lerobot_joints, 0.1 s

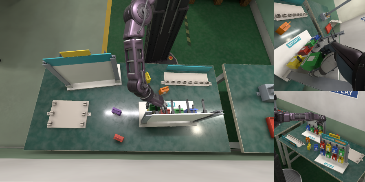R joints 74 39 -117 39 -16 46 56, 606 -296 231, 35 -7 -93, 17 98 -1, 64, tips 13 1 105, 18 78 106, 3 78 105, -10 76 102, -24 77 91. Torso joints 823. Base. Camera 746 -446 920, -33 11 -94, 20 98 4
{"j1.pos": 74.4, "j2.pos": 39.0, "j3.pos": -116.9, "j4.pos": 38.6, "j5.pos": -16.1, "j6.pos": 46.4, "j7.pos": 56.0, "grip.pos": 79, "thumb_x.pos": 12.8, "thumb_y.pos": 1.2, "thumb_z.pos": 104.8, "index_x.pos": 17.6, "index_y.pos": 77.8, "index_z.pos": 105.6, "middle_x.pos": 3.2, "middle_y.pos": 77.7, "middle_z.pos": 105.3, "ring_x.pos": -10.4, "ring_y.pos": 76.0, "ring_z.pos": 102.1, "little_x.pos": -23.5, "little_y.pos": 77.0, "little_z.pos": 90.9, "t1.pos": 822.9, "forward.pos": 0.0, "left.pos": 0.0, "turn_left.pos": 0.0}

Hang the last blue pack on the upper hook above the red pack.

{"j1.pos": 74.7, "j2.pos": 39.4, "j3.pos": -117.1, "j4.pos": 39.3, "j5.pos": -16.2, "j6.pos": 46.1, "j7.pos": 56.1, "grip.pos": 81, "thumb_x.pos": 12.9, "thumb_y.pos": -0.7, "thumb_z.pos": 104.7, "index_x.pos": 17.6, "index_y.pos": 77.7, "index_z.pos": 105.6, "middle_x.pos": 3.2, "middle_y.pos": 77.7, "middle_z.pos": 105.3, "ring_x.pos": -10.4, "ring_y.pos": 78.3, "ring_z.pos": 101.9, "little_x.pos": -23.5, "little_y.pos": 79.0, "little_z.pos": 90.0, "t1.pos": 822.9, "forward.pos": 0.0, "left.pos": -0.2, "turn_left.pos": 0.0}
